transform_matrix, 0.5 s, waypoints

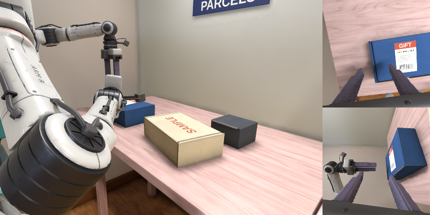R 395 -74 966, 59 80 -8, -15 1 -99, 70. L 529 166 957, 0 0 -100, -5 -100 0, 70. Base. Camera -12 -722 1110, 68 68 -27, 71 -71 1
right matrix: 0.790 -0.148 0.594 0.395 -0.599 0.014 0.800 -0.074 -0.127 -0.989 -0.078 0.966; gripper: 0.070
left matrix: 0.999 -0.051 0.001 0.529 -0.051 -0.999 -0.002 0.166 0.001 0.002 -1.000 0.957; gripper: 0.070
base: 0.000 0.000 0.000

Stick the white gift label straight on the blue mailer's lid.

done
